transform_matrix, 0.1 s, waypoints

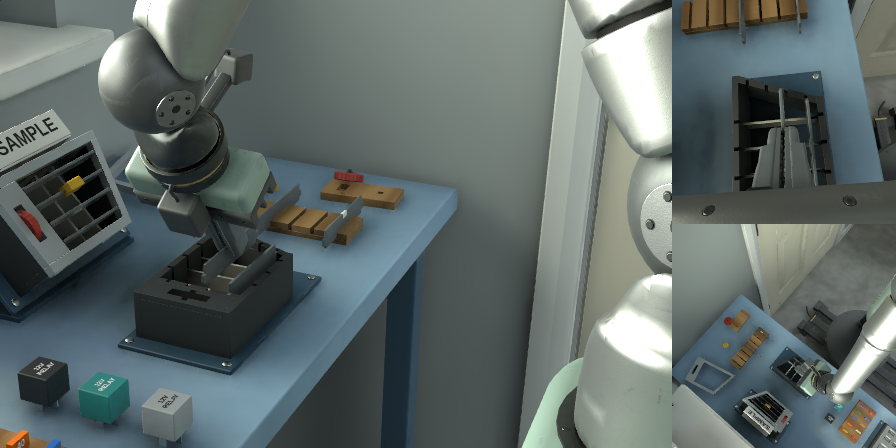R 456 -178 77, 3 -57 -82, -100 1 -4, 2. Base. Camera 40 609 487, 34 -85 -41, -93 -38 2
matrix: -0.027 -0.999 0.026 0.456 -0.819 0.007 -0.574 -0.178 0.573 -0.036 -0.818 0.077; gripper: 0.002
base: 0.000 0.000 0.000

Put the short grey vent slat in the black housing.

matrix: -0.026 -0.999 0.025 0.451 -0.819 0.007 -0.574 -0.178 0.573 -0.035 -0.819 0.073; gripper: 0.000
base: 0.000 0.001 0.000
